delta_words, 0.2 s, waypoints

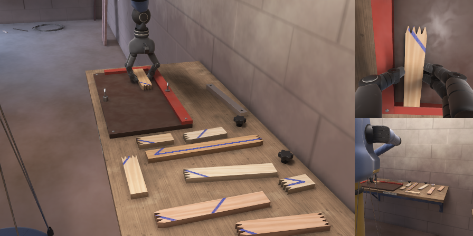R -141 613 1507, -1 100 -1, -96 -1 -28, 40, tips 0 -32 176, 15 30 178, -15 30 178. Base. Camera 1475, 1 48 88, 100 -2 0

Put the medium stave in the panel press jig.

R up 2 ccw 1 open 3t500498500i500502500m500502500 B500501500
